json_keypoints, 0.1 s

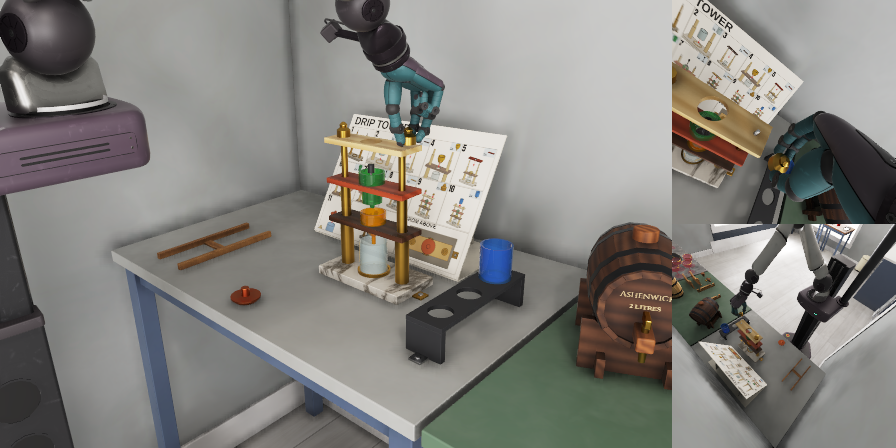R 528 -218 314, 0 -1 -100, 100 5 0, 18, tips 15 29 124, 23 62 125, 6 62 125, -10 42 56, -22 42 51. Base. Camera -166 -886 526, 58 73 -36, 77 -64 -4
{"arm": {"points": [528.8, -216.8, 434.4, 509.2, -218.7, 314.5, 547.6, -216.9, 314.3], "thumb": [15.1, 28.5, 124.3], "index": [23.3, 62.4, 125.1], "middle": [5.7, 61.6, 125.2], "ring": [-10.5, 42.0, 56.1], "little": [-22.0, 41.9, 50.8]}, "base": [0.0, 0.0, 0.000]}

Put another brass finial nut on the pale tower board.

{"arm": {"points": [555.3, -182.2, 451.3, 543.3, -184.2, 331.3, 566.7, -179.9, 331.3], "thumb": [16.2, 49.6, 117.3], "index": [21.7, 51.7, 121.4], "middle": [5.4, 51.3, 121.2], "ring": [-10.3, 41.9, 56.3], "little": [-21.5, 41.4, 51.6]}}
